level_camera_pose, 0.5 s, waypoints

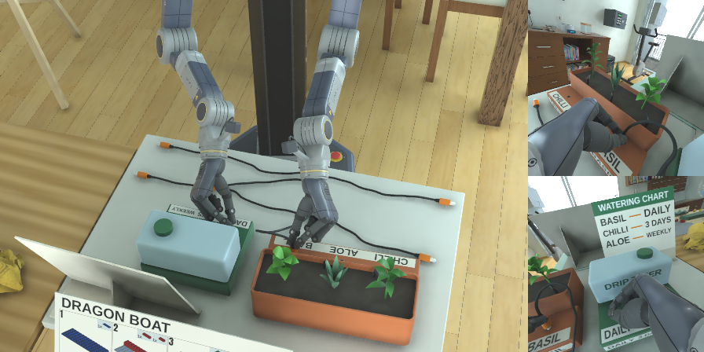R -131 1206 941, 49 70 -52, -73 0 -69, 0, tips 15 42 124, 17 53 126, 7 43 71, -10 40 63, -21 39 57. L 17 1200 873, -53 69 -49, -68 0 73, 0, tips 18 -35 127, 17 -49 125, 6 -45 65, -10 -42 59, -22 -41 53. Base. Camera 2045, -3 75 66, 100 5 0
R467801485549570448427500431000t500500500i500500500m500500500r500500500l500500500 L504800468447569451432500573000t500500500i500500500m500500500r500500500l500500500 B500500500

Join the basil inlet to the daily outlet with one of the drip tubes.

R467807486t500504499i500496498m500500497r500501497l500501498 L504801468447569451432500573000t498484496i502509496
